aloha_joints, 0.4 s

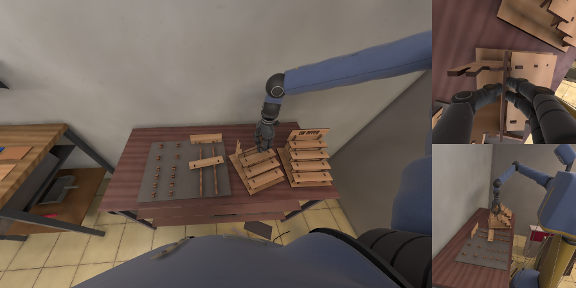R joints 108 45 -127 119 -66 3 -39, 620 -285 142, -8 -2 -100, -94 -32 9, 0, tips 0 -12 176, 15 11 178, -15 11 177. Torso joints 805. Camera 132 -11 795, 62 -3 -78, -5 -100 0
[1.883, 0.791, -2.220, 2.079, -1.148, 0.060, -0.689, 0.00, 0.000, -0.012, 0.176, 0.015, 0.011, 0.178, -0.015, 0.011, 0.177, 0.805]

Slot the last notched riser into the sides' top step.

[1.883, 0.791, -2.220, 2.077, -1.148, 0.060, -0.690, 0.04, 0.000, -0.016, 0.176, 0.015, 0.014, 0.178, -0.015, 0.015, 0.178, 0.804]
